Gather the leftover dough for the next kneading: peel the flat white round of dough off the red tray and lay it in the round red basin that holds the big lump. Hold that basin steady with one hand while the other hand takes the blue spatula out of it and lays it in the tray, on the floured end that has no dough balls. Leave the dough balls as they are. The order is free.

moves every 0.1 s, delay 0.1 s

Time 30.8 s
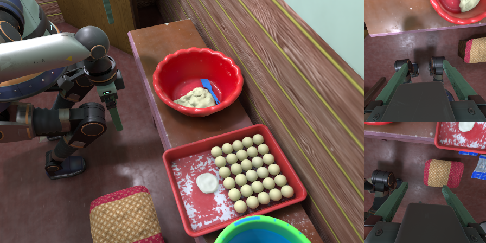C554 R456649360499600500533500406080e396577324 L437633454500600500533500406080e410584520

hold
R506504498500500499500 L505504501499500499500
R515511495501500498500 L512510503497499498500
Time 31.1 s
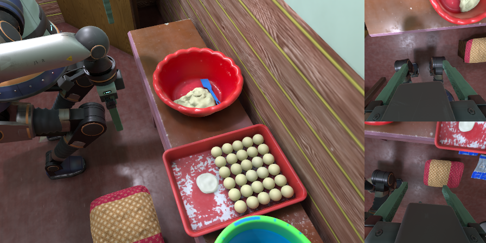C554 R456649360499600500533500406080e396577324 L437633454500600500533500406080e410584520

R525519491501500496500 L521517506494498498500
R534526487501500494500 L529523508492497497500
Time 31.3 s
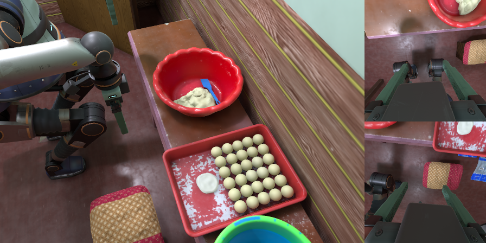C554 R460652359501600501533500406080e397578323 L441636455502600497534496406080e410585521

R540530486502500494500 L535527509491497495500
R542531485502500494500 L537529509491497495500
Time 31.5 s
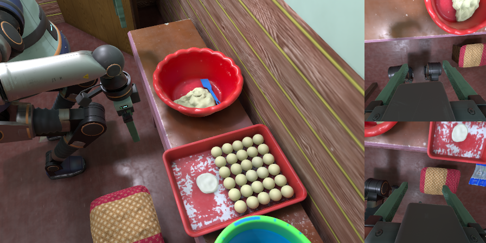C554 R468658356506600502533500406080e401582323 L448642457504599490536489407080e411590524

R543531485502500493500 L537529510490497495500
R544530485502500492500 L537529510490497495495
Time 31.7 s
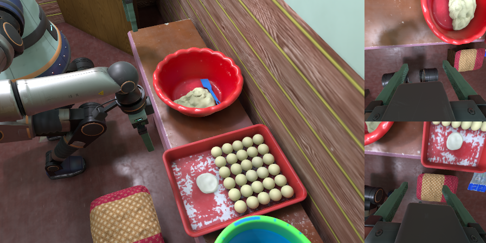C554 R477665353510599504533500406080e406590321 L456648459508598483537482409080e411596527

R545530485502501492500 L538529510490497495500e500523507
R544531483502501492500 L538529509490497495489e499524506
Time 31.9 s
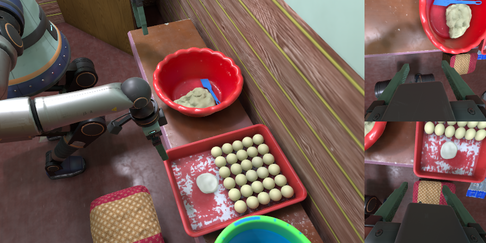C554 R489673349516598506533500406080e412608321 L466656462513596474539471412075e411604531

R544533483502501493500 L538529510490497495500e500525503
R545530485501501493500 L537529510489497496486
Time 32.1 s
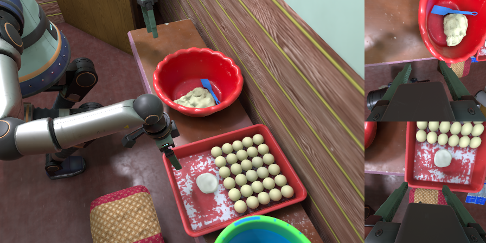C554 R496679346520598508532501405080e414617322 L473661464516594469540465415064e410607531

R543530486501500493500 L536527509490497496500
R541527485501500492500 L534524509491497496491
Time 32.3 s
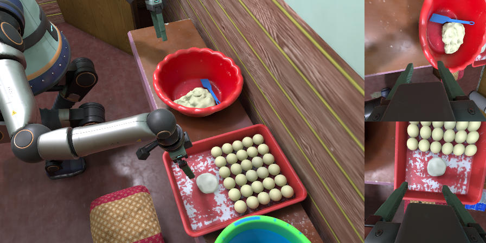C554 R506686343524597509532501405080e419630327 L481667466519590462540457419052e411613531

R535524488501501494500 L528521507493497496500
R526517491501501495500 L520516505494498497500
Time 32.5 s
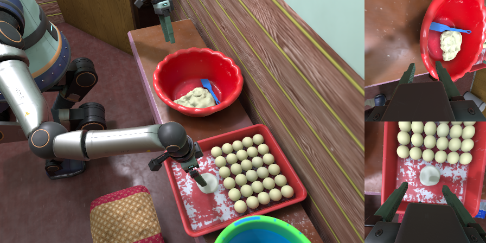C554 R515694340529595511532501405080e426637335 L489674468524587456541450424046e411620528

R516509494 L512508503
L505503501
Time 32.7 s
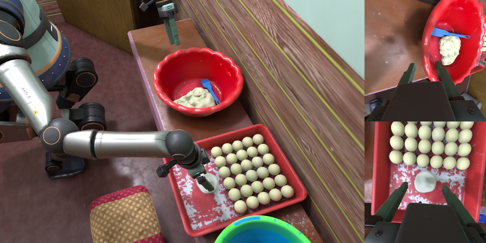C554 R519696338532594511532501405080e429638338 L492676469525585454541447425046e412622526

hold
hold
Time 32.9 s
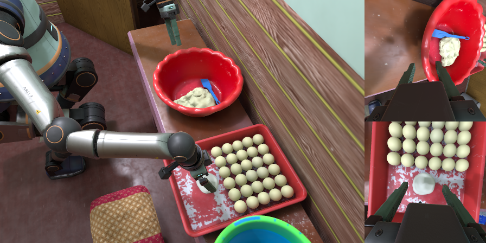C554 R519696338532594511532500405080e429638338 L492676469525585454541447425046e412622526

R501501500 L500500501
R501508501
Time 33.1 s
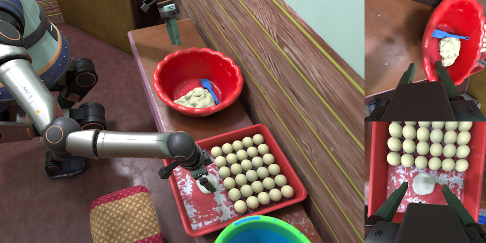C554 R519696338532594511532500405080e429638338 L492676469525585454541447425046e412622526

R501516502
R501522502
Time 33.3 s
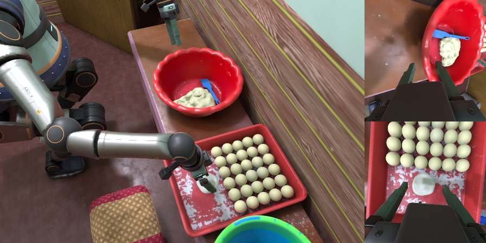C554 R520698338532594511532500405080e429639339 L492676469525585454541447425046e412622526

R501524502
R501521501
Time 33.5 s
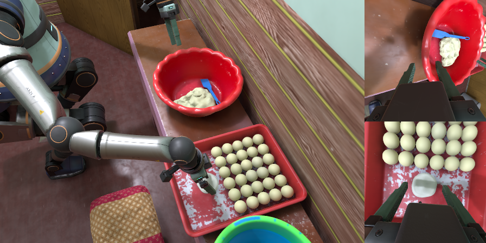C554 R520705339532594511532500405080e430641341 L492676469525585454541447425046e412622526

R501515500
R501509500
